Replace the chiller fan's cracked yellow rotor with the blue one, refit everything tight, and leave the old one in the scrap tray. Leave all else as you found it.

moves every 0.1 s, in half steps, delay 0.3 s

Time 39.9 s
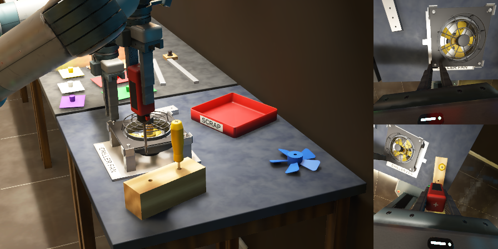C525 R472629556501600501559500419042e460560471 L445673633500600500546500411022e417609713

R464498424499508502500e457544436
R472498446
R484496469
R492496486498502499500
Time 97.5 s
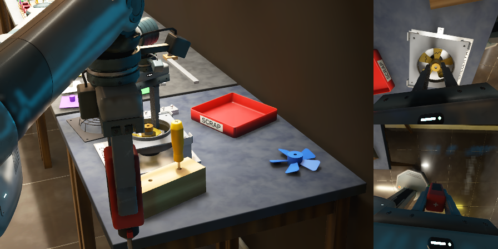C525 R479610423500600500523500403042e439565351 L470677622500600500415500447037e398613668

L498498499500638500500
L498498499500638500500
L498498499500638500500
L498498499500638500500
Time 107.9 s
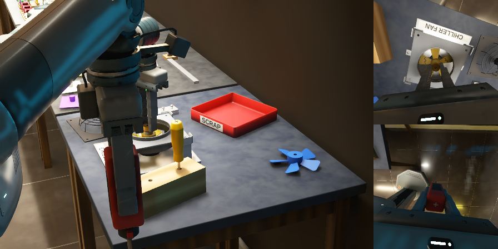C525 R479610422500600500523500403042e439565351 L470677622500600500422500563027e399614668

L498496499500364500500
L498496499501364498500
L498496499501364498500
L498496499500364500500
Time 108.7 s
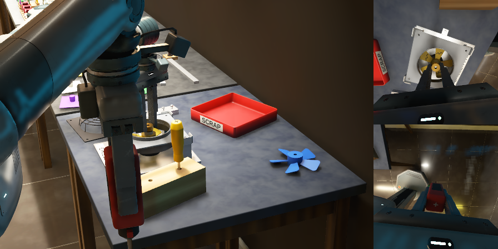C525 R479610423500600500523500403042e439566351 L470677622500600500439500421027e399614668

L499496502500364500500
L499496502500364500500
L499494502500364500500
L499494502500364500500
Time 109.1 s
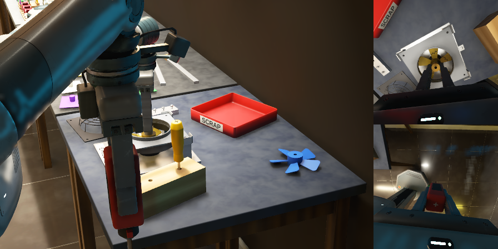C525 R479610423500600500523500403042e439565351 L470677622500600500514500401027e399615668

L499494502501364498500
L499494502501362498500
L499494502500370500500
L497496501500408500500
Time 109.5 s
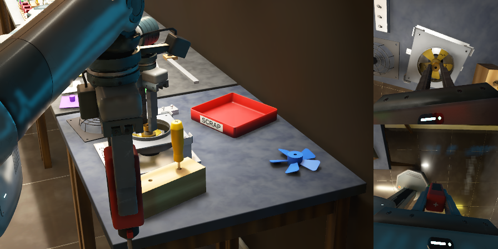C525 R479610422500600500523500403042e439565351 L470677622500600500580500440027e399614668

L497498501500450500500
hold
hold
hold
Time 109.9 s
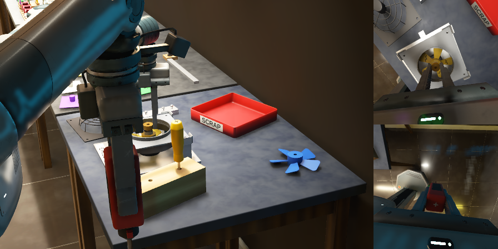C525 R479610422500600500523500403042e439565351 L470676622500600500600500510027e399614668

hold
L498478499
L502458501
L521436508
L544434517e560544494
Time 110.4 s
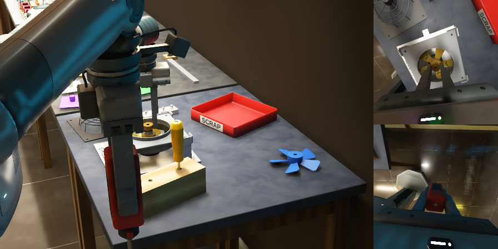C525 R479610422500600500523500403042e439566351 L470676622500600500598500518026e399614668

L573454530
L592486537
L600518539e586556482
L600540539e578546479
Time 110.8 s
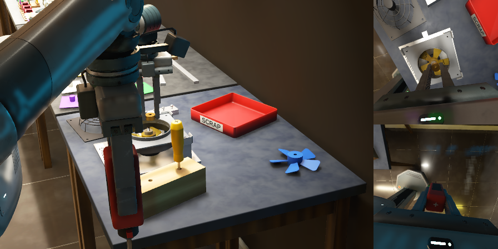C525 R478610422501600500523500403042e439566351 L473668623500600500598500518026e402617668

L594556538
L588570537
L576586532
L565594528
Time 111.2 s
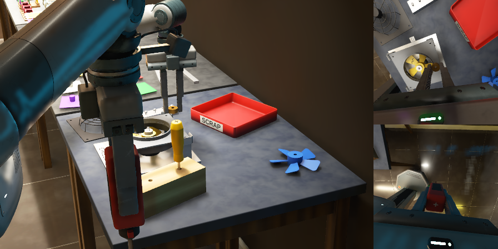C525 R479610423500600500523500403042e439566351 L489668630499600499598501518026e417627665

L544592520
L526580511
L511562504
L503544502
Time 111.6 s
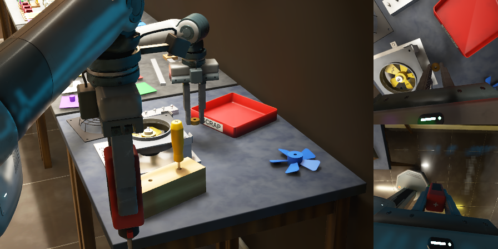C525 R479610423500600500523500403042e438565351 L503681635499600499598501518026e425634661

L500528500
L500516500
L498508499
hold
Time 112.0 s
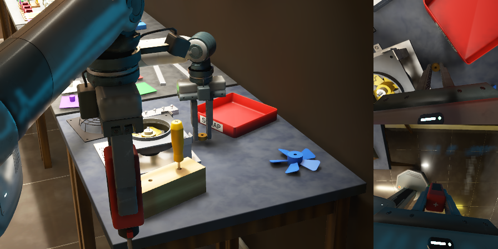C525 R479610423500600500523500403042e438565351 L507693637500600500598500517026e426639660

hold
hold
L497498501500500500516
hold
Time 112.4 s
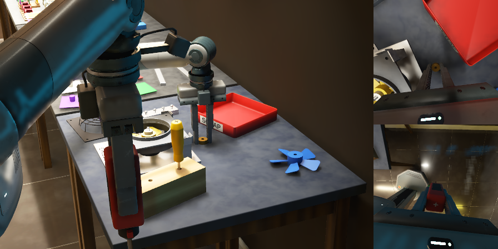C525 R479610422500600500523500403042e438565351 L507696637500600500598500517026e426640660

hold
hold
L498498499
hold
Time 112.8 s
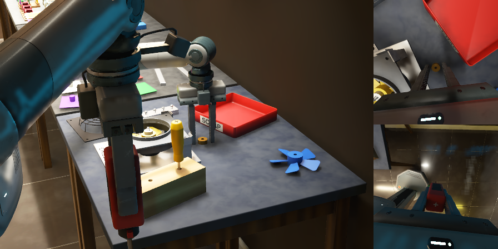C525 R479610423500600500523500403042e439565351 L507696637500600500598500517042e426640660

hold
L498474499
L497446498500502500496
L489408496500508500500
L476384490500514500500e502446513
L450376482500518500500e484434518
L428384473500520500500e469434521
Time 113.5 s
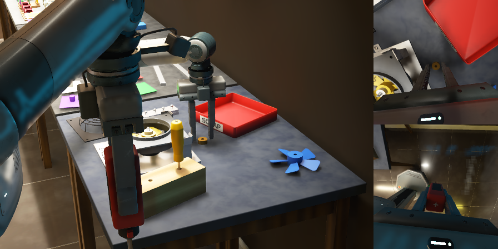C525 R479610423500600500523500403042e439565351 L507691637500600500599500517038e426639660

L403404463500520500500
L389426456500520500500
L377454452499520502500
L374482450499522502500
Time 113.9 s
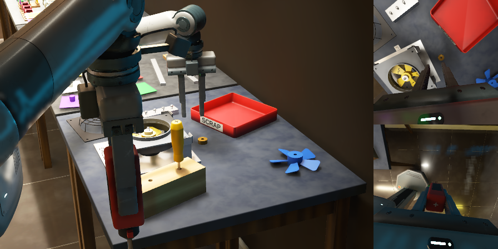C525 R479610422500600500523500403042e439565351 L499671633501600500600499507038e424629663

L387524455499520502500
L410556464499518502500
L443574478498512503500
L471572490
